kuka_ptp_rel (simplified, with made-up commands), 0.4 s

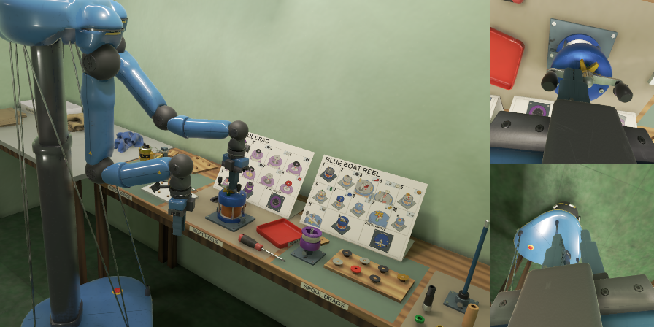R joints 34 -9 121 0 -112 -14, 317 -378 129, 0 0 -100, -35 -94 0, 24. L joints -37 40 59 1 -99 -103, 543 -131 167, -1 0 -100, -65 76 1, 0. Torso joints 749. Base. Camera 202 -1621 862, 23 90 -36, 97 -21 8

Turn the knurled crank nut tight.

R: PTP_REL {A1 0.02, A2 -0.08, A3 0.13, A4 0.01, A5 -0.02, A6 -0.01}
L: PTP_REL {A1 1.10, A2 -0.40, A3 0.32, A4 1.60, A5 -0.45, A6 -0.85}
L: GRIP(5.0)
